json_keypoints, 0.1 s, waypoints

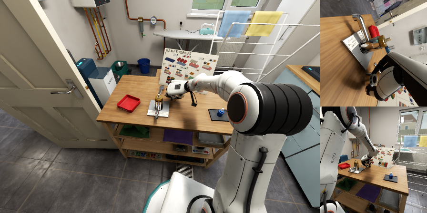R 645 355 43, 49 15 -86, -24 97 3, 29, tips 23 32 176, 21 102 178, 9 64 89, -14 61 80, -31 59 72. Base. Camera 14 189 647, 61 27 -74, 40 -92 0
{"arm": {"points": [587.2, 336.9, 146.8, 651.3, 330.6, 42.6, 639.6, 378.5, 44.2], "thumb": [22.6, 32.1, 176.5], "index": [21.2, 101.7, 177.8], "middle": [8.8, 63.8, 88.7], "ring": [-14.2, 60.7, 79.8], "little": [-31.1, 59.3, 72.4]}, "base": [0.0, 0.0, 0.000]}

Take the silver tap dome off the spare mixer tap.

{"arm": {"points": [587.7, 336.5, 138.3, 650.8, 336.7, 34.8, 643.1, 370.1, 35.9], "thumb": [24.6, 54.2, 171.5], "index": [24.5, 79.3, 172.6], "middle": [8.8, 62.9, 89.2], "ring": [-14.9, 60.7, 80.1], "little": [-30.0, 58.6, 73.3]}, "base": [0.1, 0.1, 0.000]}
